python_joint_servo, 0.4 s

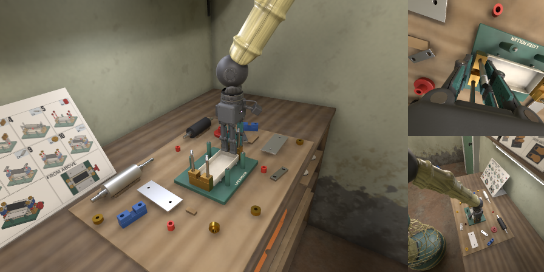R joints 136 16 2 106 -25 -32 23, 720 -320 68, 0 0 -100, 18 98 0, 27. Torso joints 608. Base. Camera 519 302 464, 38 -79 -48, -91 -40 -5
arm.servo_j([2.374, 0.281, 0.038, 1.852, -0.444, -0.554, 0.396])
arm.gripper.move(0.027)
torso.move(0.608)
base.move(0.000, 0.000, 0.000)

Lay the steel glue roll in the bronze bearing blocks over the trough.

arm.servo_j([2.443, 0.285, 0.040, 1.857, -0.428, -0.618, 0.383])
